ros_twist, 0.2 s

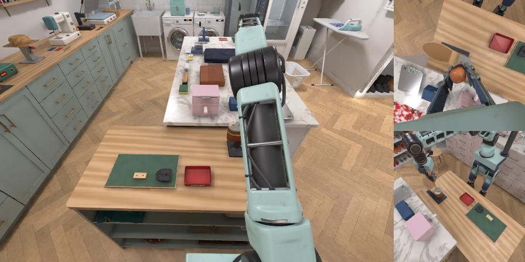R 644 -63 340, -10 -13 -99, -58 81 -4, 31. Base. Camera 2 136 765, 72 1 -69, 2 -100 0

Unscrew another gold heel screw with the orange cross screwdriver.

twist: {linear: {x: -0.007, y: 0.001, z: -0.044}, angular: {x: 0.00, y: 0.00, z: 0.00}}
gripper: {position: 0.000}
cmd_vel: {linear: {x: 0.000, y: 0.000}, angular: {z: 0.00}}
